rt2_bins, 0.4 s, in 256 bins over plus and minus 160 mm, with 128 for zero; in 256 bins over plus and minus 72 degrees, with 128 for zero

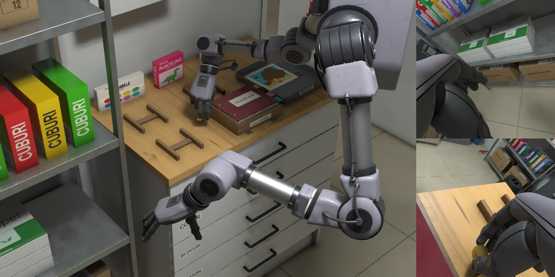R 456 -346 54, 0 -1 -100, 13 99 -1, 15, tips 15 31 125, 22 61 126, 5 60 126, -11 40 59, -27 38 53. L 381 347 179, 0 0 -100, -100 0 0, 96, tips 15 12 123, 26 -105 124, 5 -106 125, -16 -106 122, -40 -102 103. Base. Camera 66 1365 1239, 18 -79 -59, -98 -22 0

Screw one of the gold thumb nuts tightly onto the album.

0 108 90 151 128 128 170 254 128 128 128 128 128 128 128 128 128 128 128 128 128 128 128 128 128 128 128 128 128 0 128 128 128 128 128 128 128 128 128 128 128 128 128 128 128 128 128 128
